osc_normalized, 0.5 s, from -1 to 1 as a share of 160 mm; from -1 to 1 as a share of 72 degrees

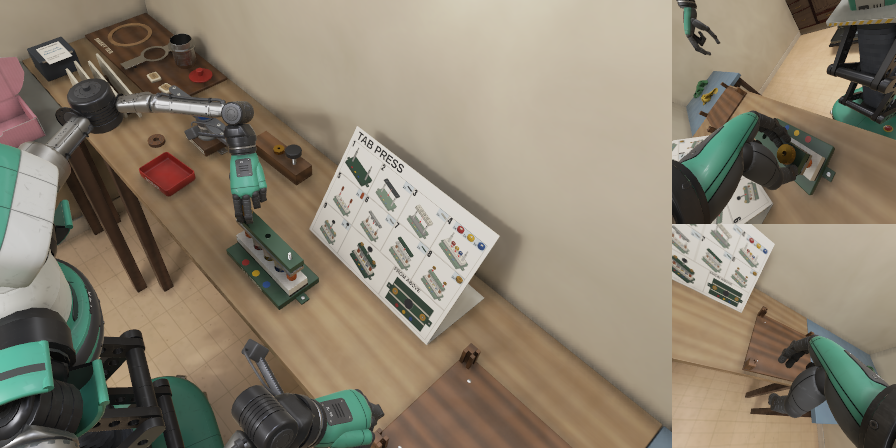R 439 -411 259, 1 0 -100, 100 -1 1, 50, tips 15 14 124, 24 79 126, 7 79 126, -10 40 66, -21 39 59. L 467 171 143, -1 1 -100, 26 97 1, 36, tips 15 -21 125, 24 -72 126, 6 -71 125, -10 -42 60, -22 -40 55. Base. Camera 313 -658 1064, 27 58 -77, 91 -42 0

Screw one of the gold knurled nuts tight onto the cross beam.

[0.000, 0.000, 0.000, 0.000, 0.000, 0.000, -0.04, 0.000, 0.000, 0.000, 0.000, 0.000, 0.000, 0.000, 0.000, 0.000, 0.000, 0.000, 0.000, 0.000, 0.000, 0.000, 0.000, -0.004, -0.003, 0.002, 0.006, 0.774, 0.26, 0.000, 0.000, 0.000, 0.000, 0.000, 0.000, 0.000, 0.000, 0.000, 0.001, 0.016, 0.034, 0.008, 0.016, 0.016, 0.000, 0.000, 0.000]
